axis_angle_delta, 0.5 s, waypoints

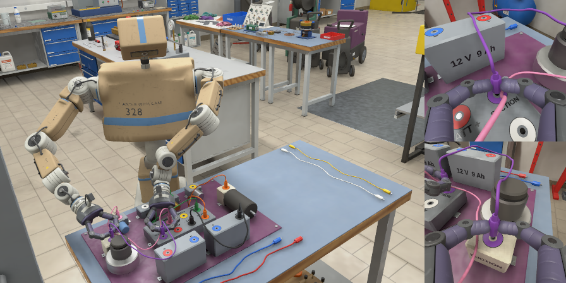R 598 -129 75, 62 70 -35, 76 -65 3, 7, tips 0 -13 130, 0 10 130. L 597 39 65, 91 0 -41, 0 -100 -1, 7, tips 0 13 130, 0 -10 131. Base. Camera 1646 137 906, -89 7 -44, 10 99 -4

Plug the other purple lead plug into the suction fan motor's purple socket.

right position: 0.0 0.0 -0.8; rotation: -0.12 0.01 -0.99 0.1; gripper: 0.0; thumb: 0.0 2.1 -1.5; index: 0.0 -3.2 -3.1
left position: 0.0 0.0 -0.7; rotation: 0.56 0.73 -0.39 0.1; gripper: 0.0; thumb: 0.0 -1.7 -1.2; index: 0.0 2.5 -1.9
base: 0.0 0.0 0.0
